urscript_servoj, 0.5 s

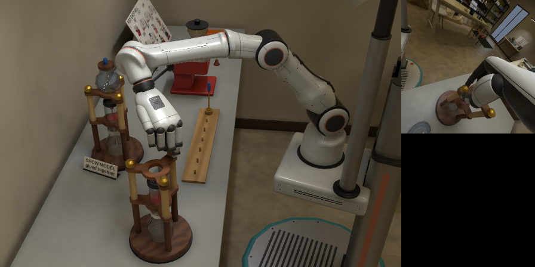R joints -35 35 59 -8 127 -153, 453 431 330, -5 1 -100, -83 55 5, 10, tips 21 45 177, 22 89 178, 10 63 99, -14 59 88, -30 57 79. Torso joints 471. Base. Camera -103 1466 1244, 32 -74 -59, -92 -40 -1
servoj([-0.6143, 0.6044, 1.0241, -0.1469, 2.2215, -2.6786])
rq_move(236)
set_thumb([0.021, 0.045, 0.177])
set_index([0.022, 0.089, 0.178])
set_middle([0.010, 0.063, 0.099])
set_ring([-0.014, 0.059, 0.088])
set_little([-0.030, 0.057, 0.079])
set_torso([0.471])
set_base([0.000, 0.000, 0.0000])

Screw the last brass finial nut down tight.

servoj([-0.6141, 0.6031, 1.0248, -0.1480, 2.2226, -2.6775])
rq_move(247)
set_thumb([0.003, 0.050, 0.177])
set_index([0.040, 0.084, 0.178])
set_ring([-0.014, 0.059, 0.087])
